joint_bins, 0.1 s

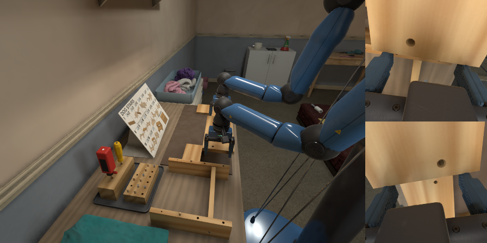R joints 23 4 94 -1 -97 -113, 432 -368 139, 1 -2 -100, 100 0 1, 94. L joints -36 13 81 -1 -95 -53, 431 -41 136, 0 2 -100, -100 0 0, 94. Torso joints 833. Base. Camera 461 609 681, 17 -84 -52, -98 -19 0

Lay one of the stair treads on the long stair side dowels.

118 129 127 128 128 138 254 136 126 131 128 126 120 255 128 128 128 128
